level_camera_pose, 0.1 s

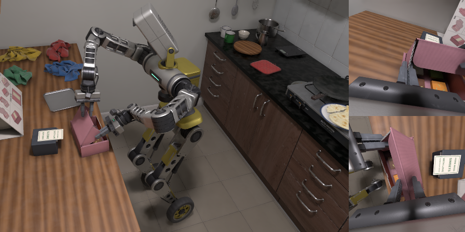R -347 979 1256, -8 98 -20, -89 -16 -42, 28. L -280 1034 1163, -78 49 -38, -44 1 90, 2. Base. Camera 1141, 5 60 79, 100 -8 0
R413745564492598480411484458028 L430759541422549462456501590002 B500500500

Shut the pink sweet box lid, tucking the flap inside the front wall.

R413746564492598481411484458026 L430759541421549463457500590024
